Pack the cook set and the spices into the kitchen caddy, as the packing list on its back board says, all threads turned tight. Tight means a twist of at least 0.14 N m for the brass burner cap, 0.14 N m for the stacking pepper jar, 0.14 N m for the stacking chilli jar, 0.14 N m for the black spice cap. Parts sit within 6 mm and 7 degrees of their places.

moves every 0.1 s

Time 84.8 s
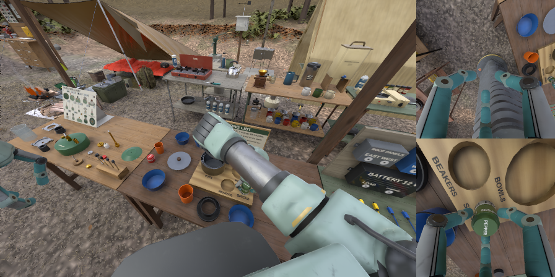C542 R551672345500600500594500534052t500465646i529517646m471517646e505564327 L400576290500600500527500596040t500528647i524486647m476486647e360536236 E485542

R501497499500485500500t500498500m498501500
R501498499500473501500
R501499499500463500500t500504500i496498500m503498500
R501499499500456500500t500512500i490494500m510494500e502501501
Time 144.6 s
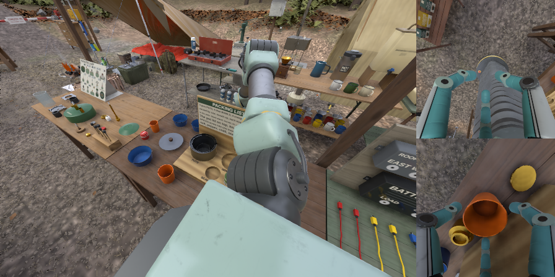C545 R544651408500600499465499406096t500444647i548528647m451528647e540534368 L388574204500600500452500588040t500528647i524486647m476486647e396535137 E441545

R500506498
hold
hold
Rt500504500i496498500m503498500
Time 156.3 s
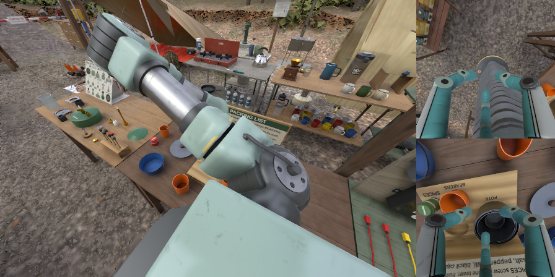C545 R508626349500600500467500594059t500462647i532519647m467519647e459520332 L387575204500600500452500588040t500528647i524486647m476486647e396535137 E441545

hold
hold
hold
hold
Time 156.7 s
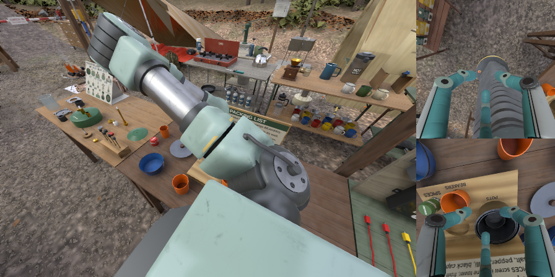C545 R508625349500600500467500595059t500462647i532519647m467519647e458520333 L388574204500600500452500588040t500528647i524486647m476486647e396535137 E441545

hold
R501491500500499500500
R502481500500497500500
R503466501500494500500
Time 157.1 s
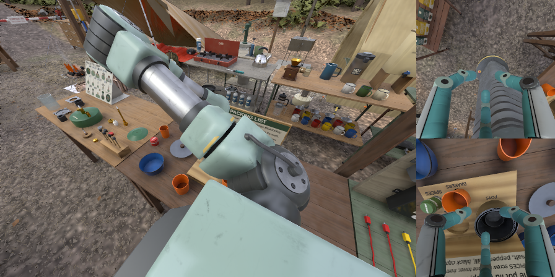C545 R508622349500600500465500594059t500462647i532519647m467519647e459518331 L388575204500600500452500588040t500528647i524486647m476486647e396535137 E441545

R504455503500491501500e512457478 L503498499
R505443507500488501500e518448471
R508435512501484501500e523445468
R513433519501481500500e527449471
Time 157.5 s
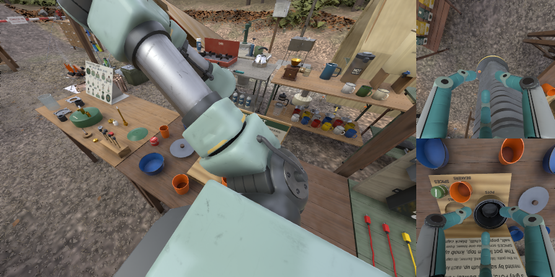C545 R509605351499600500454499589059t500462647i532519647m467519647e465501323 L388574204500600500452500588040t500528647i524486647m476486647e396535137 E441545

R518435527500479500500e532456480
R524442537500477500500
R529451546500476501500
R534463553500475501500
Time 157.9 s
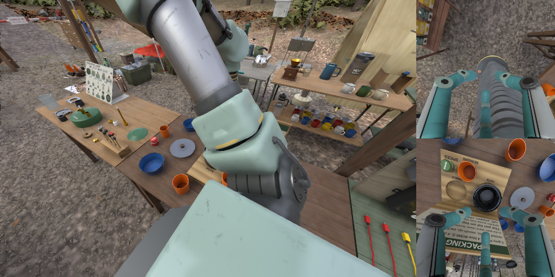C545 R517583365498600500430498571059t500462647i532519647m467519647e478487320 L388575204500600500452500588040t500528647i524486647m476486647e396535137 E441545

R536473557500474501500e551490533
R538483560500473500500e553497539
R538491561500473501500e554505542
R538500561500473501500e554514545
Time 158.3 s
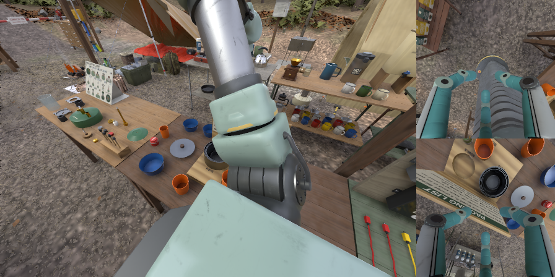C545 R529578385497600499411498545059t500462647i532519647m467519647e496485332 L388574204500600500452500588040t500528647i524486647m476486647e396535137 E441545

R536509560500473501500e552521546
R533519555501474501500e548527544
R529530548501476501500e542533542
R522544537501476501500e535536537
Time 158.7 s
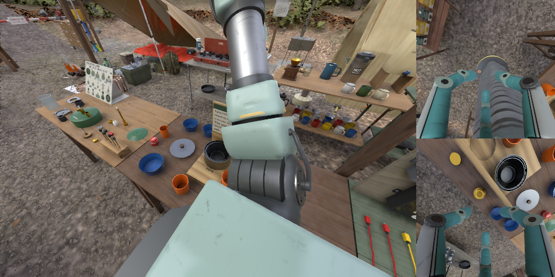C545 R540585404496600497401497517059t500462647i532519647m467519647e514493347 L388574204500600500452500588040t500528647i524486647m476486647e396535137 E441545

R516555526500477500500e528538534
R509564514500477500500
R505569506501478500500
R502572501501479501500
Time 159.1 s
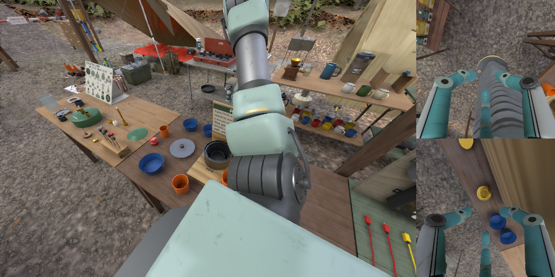C545 R543608409497600495401496489059t500462647i532519647m467519647e523506358 L388574204500600500452500588040t500528647i524486647m476486647e396535137 E441545

R500570499500481501500
R500562498500485501500e514538519
R500552498500488501500
R500540498501492500500
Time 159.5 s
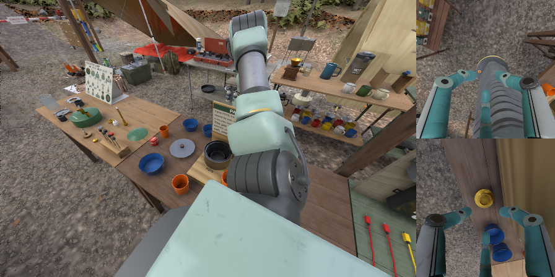C545 R543629409496600494404495471059t500462647i532519647m467519647e528519364 L388574204500600500452500588040t500528647i524486647m476486647e396535136 E441545

R500530499501494500500
R500517499
R500507498
hold
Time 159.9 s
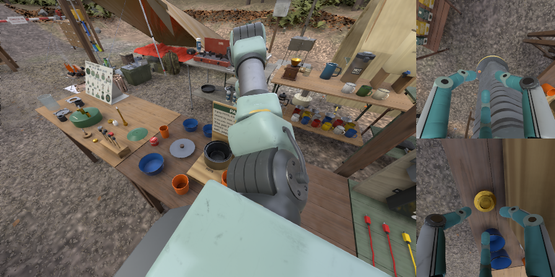C545 R543636409497600495405495468059t500462647i532519647m467519647e529525367 L388574204500600500452500588040t500528647i524486647m476486647e396535137 E441545

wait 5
R500498498
hold
R500498498
hold
hold
R500508497
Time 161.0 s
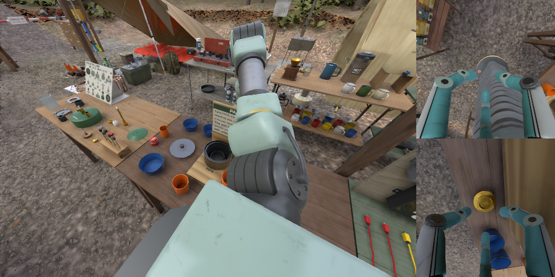C545 R542636409497600495405495468059t500462647i532519647m467519647e529525367 L388574204500600500452500588040t500528647i524486647m476486647e396535137 E441545

R501519496
R501533496
R501541498
R501541499
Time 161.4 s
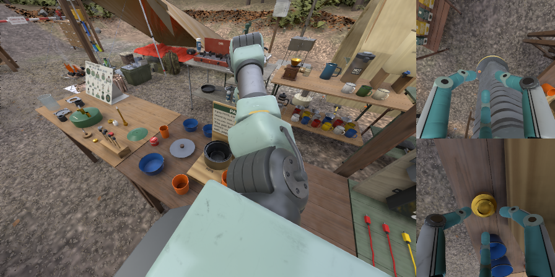C545 R542643408497600494405495468059t500462647i532519647m467519647e530532369 L388574204500600500452500588040t500528647i524486647m476486647e396535137 E441545

R501535499
R501524499
R500515498
hold
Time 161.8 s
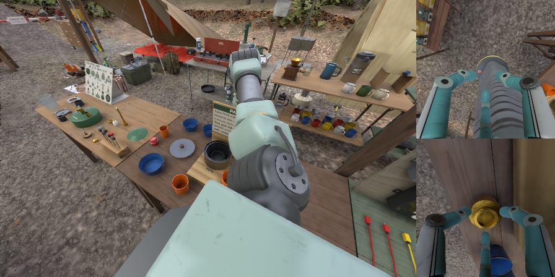C545 R543656408497600494405495468059t500462647i532519647m467519647e530541370 L388574204500600500452500588040t500528647i524486647m476486647e396535136 E441545

R500502499
R501499499
Rt500505500i496497500m504498500
Rt500513500i489494500m510494500
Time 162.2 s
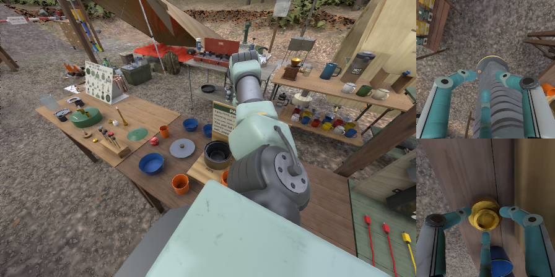C545 R543657408497600495405495468059t500462647i532519647m467519647e531541371 L388574204500600500452500588040t500528647i524486647m476486647e396535137 E441545

Rt500513500i489494500m510494500
Rt500502499i498499499m502499499
Rt500503498i494496497m505497498
Rt500508496i489492494m510494495
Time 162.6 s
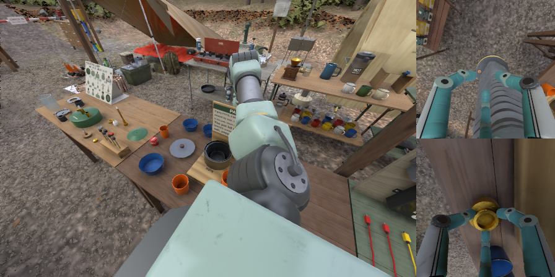C545 R543656408497600495405495468045t500470647i527516647m473515647e531541371 L388574204500600500452500588040t500528647i524486647m476486647e396535137 E441545

Rt500511496i486491494m513493495
hold
Ri488492495m512494496
hold
hold
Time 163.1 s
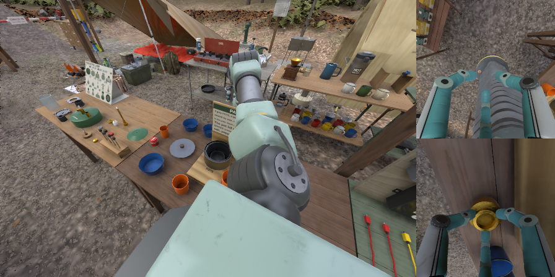C545 R543657408497600495405495468042t500471646i526515646m474515646e531541371 L388574204500600500452500588040t500528647i524486647m476486647e396535137 E441545

R500492499
R500484499e501488498
R500471499500502500500
R501459499500505501500
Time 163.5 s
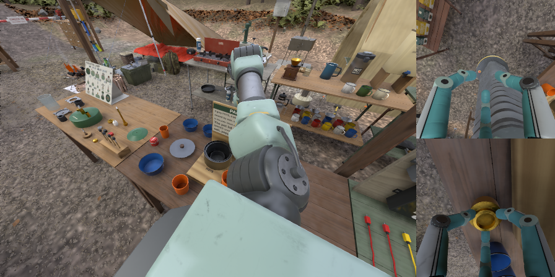C545 R543651408497600495405495469042t500471646i526515646m474515646e531538370 L388574204500600500452500588040t500528647i524486647m476486647e396535136 E441545

R501445499500509500500
R501434499500513500500
R501427499500516500500
R501423499500519500500
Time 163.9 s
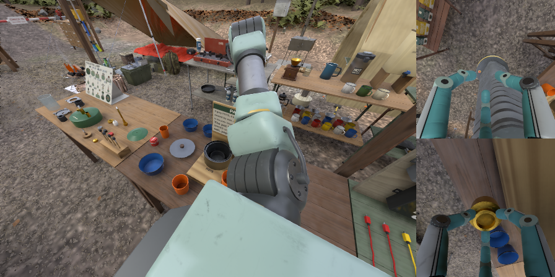C545 R543633408496600495402495481042t500471646i526515646m474515646e528522366 L388574204500600500452500588040t500528647i524486647m476486647e396535136 E441545

R502422499499520500500e484455479
R502422499499522500500e484459478
R501422498499523500500e484462477
R500423498500524500500e482466477
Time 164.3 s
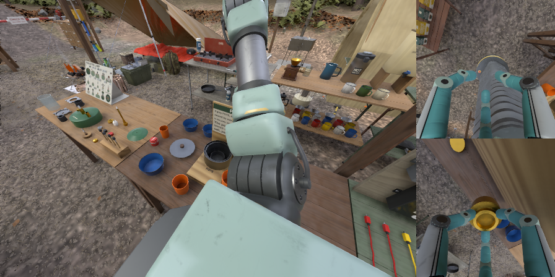C545 R543603408495600496401495510042t500471646i526515646m474515646e523507358 L388574204500600500452500588040t500528647i524486647m476486647e396535137 E441545

R499423496500525500500e481469477
R497424493500526500500e481471476
R493426487500526500500e479471474
R489430481500526500500e476472471
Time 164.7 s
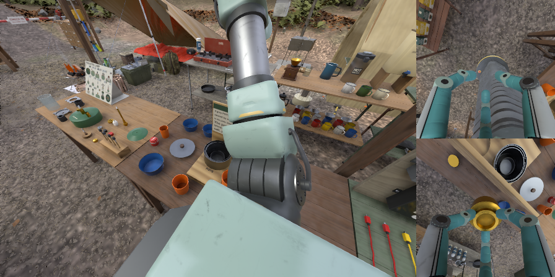C545 R542580407494600498407495536042t500471646i526515646m474515646e516495349 L388574204500600500452500588040t500528647i524486647m476486647e396535137 E441545

R482439471500526500500e468472467
R475450461499526500500e460474463
R468465451499526501500e451478458
R464481445499527500500e444485456
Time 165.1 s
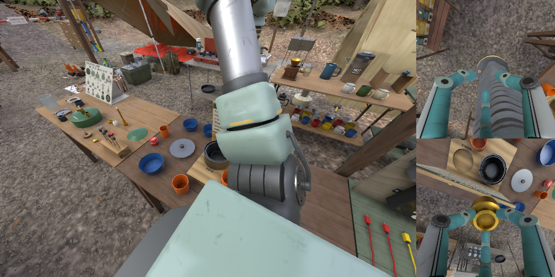C545 R534563395494600500423495563042t500471646i526515646m474515646e504486336 L388574204500600500452500588040t500528647i524486647m476486647e396535137 E441545

R462500444500526500500e440495459
R463517447500526500500e440505466
R469534456499525500500e444517479
R475548466499524501500e450527494
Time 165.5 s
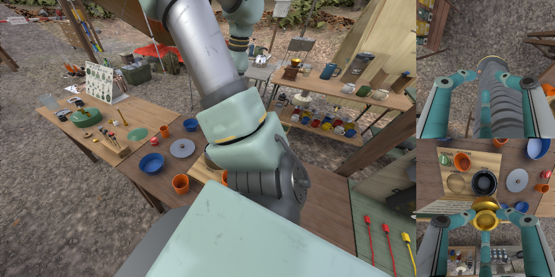C545 R520568376494600502449495586042t500471646i526515646m474515646e484486324 L388575204500600500452500588040t500528647i524486647m476486647e396535137 E441545

R483561478499523501500e458537509
R489569487499523501500e464545521
R494573493499523500500i488491495e470552528
R497574496500522500500e474556531
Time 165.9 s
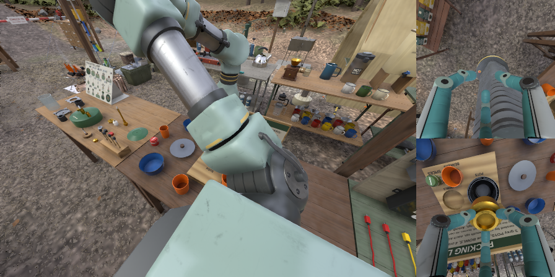C545 R515592371494600503474496597042t500471646i526515646m475515646e471500329 L388574204500600500452500588040t500528647i524486647m476486647e396535137 E441545

R499574498500520500500e479559532
R500572499500518500500e483560530
R501563500500515500500e487556524
R501553500500511500500e490549518
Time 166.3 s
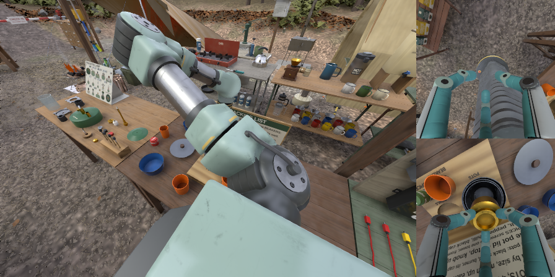C545 R515616371495600504495496600042t500471646i526514646m475515646e465520340 L388574204500600500452500588040t500528647i524486647m476486647e396535137 E441545

R501541500501508500500e493539512
R501531499501506500500
R501519499
hold
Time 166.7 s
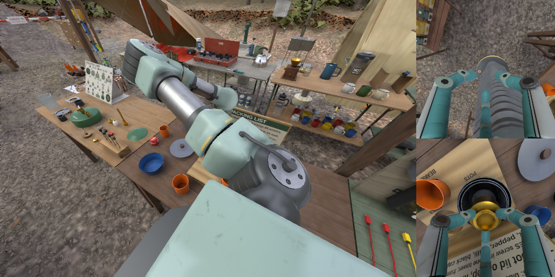C545 R515627371496600505501495600042t500471646i526514646m475515646e464531344 L388574204500600500452500588040t500528647i524486647m476486647e396535137 E441545

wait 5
R501499500
R501499501
hold
hold
Rm511493495
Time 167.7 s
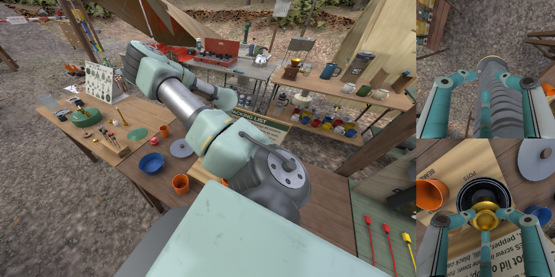C545 R515627372496600505501495600042t500471646i526514646m475514646e464532344 L388574204500600500452500588040t500528647i524486647m476486647e396535137 E441545

hold
hold
R501507500
R501516500
R501529500
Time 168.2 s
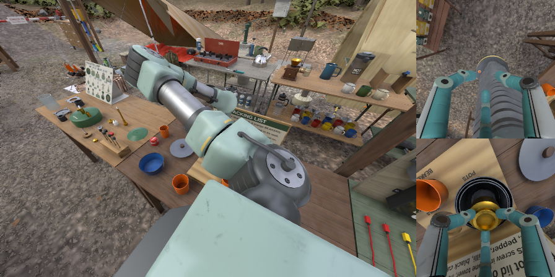C545 R515631372496600505501495600042t500471646i526514646m475514646e463534345 L388574204500600500452500588040t500528647i524486647m476486647e396535137 E441545

R501537500
R501541499e499537507
R501539499
R501533499
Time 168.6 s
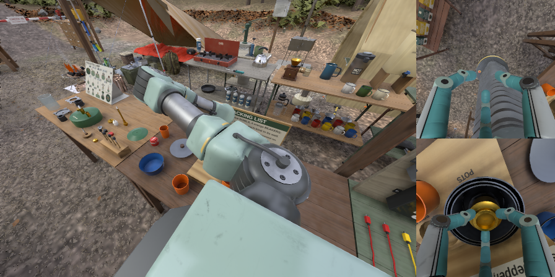C545 R515643372496600505501495600042t500471646i526514646m475514646e463546347 L388574204500600500452500588040t500528647i524486647m476486647e396535137 E441545

R501526499
R500519499500500501500
R501512499
R501506499
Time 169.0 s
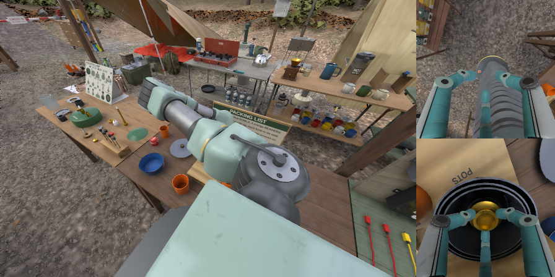C545 R515651372495600505501495600042t500471646i526514646m475514646e464554348 L388574204500600500452500588040t500528647i524486647m476486647e396535137 E441545

hold
hold
Rt500507498i491494497m508495498
Rt500503499i497498499m503498499
Rt500499500i501500500m499500500
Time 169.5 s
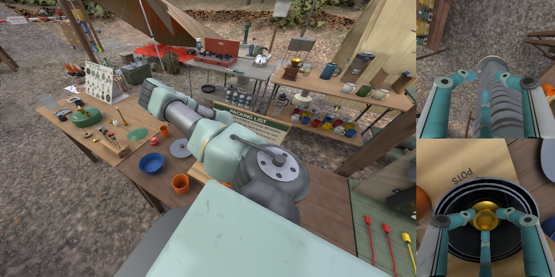C545 R515652372495600505501495600043t500471646i526515646m474514646e464554348 L388574204500600500452500588040t500528647i524486647m476486647e396535137 E441545

R501499500t500498500i502501500m498501500
Rt500497500i502501500m497502500
Ri502501500
Rt500498500m499501500
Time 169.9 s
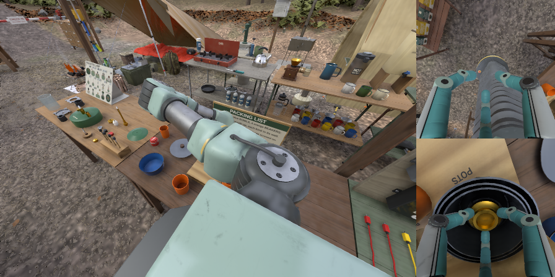C545 R515652372495600505501495600050t500467646i529516646m471516646e464554348 L388574204500600500452500588040t500528647i524486647m476486647e396535137 E441545

Rt500498500i501501500m499501500
Ri501501500
hold
R501497500m499501501
R501490500
R501481500
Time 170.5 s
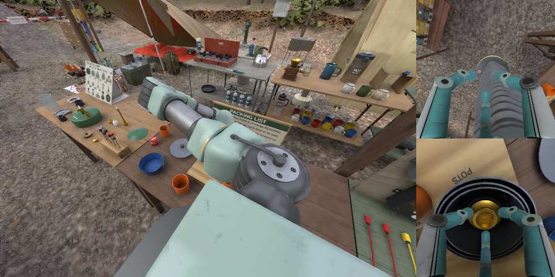C545 R515650372495600505501495600053t500466647i530517647m470518647e464553348 L388574204500600500452500588040t500528647i524486647m476486647e396535137 E441545

R501467499
R501455499500499500500e499458494
R502442499500493499500e502445491
R504434498500485499500
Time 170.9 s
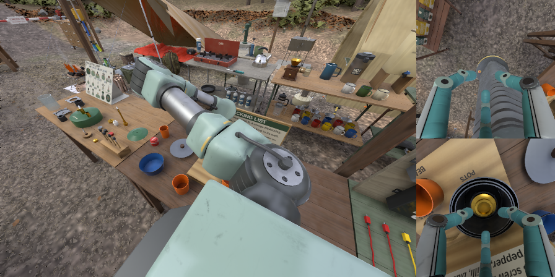C545 R515635372495600505497495600053t500465646i530517647m470518647e464541347 L388575204500600500452500588040t500528647i524486647m476486647e396535137 E441545

R507430496500478499500
R511429494500474499500e514432482
R515431492500472500500e520433481
R520433491501470500500t500499500i501501500m499500500e526433479
